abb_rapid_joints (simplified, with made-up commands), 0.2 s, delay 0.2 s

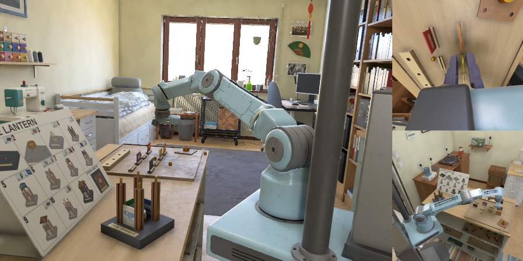R joints 30 66 28 43 -58 81 26, 734 -283 109, 10 -15 -98, -84 -54 0, 16. Torso joints 564. Base. Camera -179 821 413, 54 -82 -19, -83 -56 4
MoveAbsJ [30.1,66.2,28.4,43.1,-58.0,80.8,26.0], v10, fine, tool0;
g_MoveTo 16.0;
Set_torso [564.1];
Set_base [0.0,0.0,0.0];

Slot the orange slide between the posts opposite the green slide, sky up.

MoveAbsJ [27.1,74.6,25.5,25.4,-58.8,89.0,20.7], v400, fine, tool0;
Set_base [0.0,0.2,0.0];
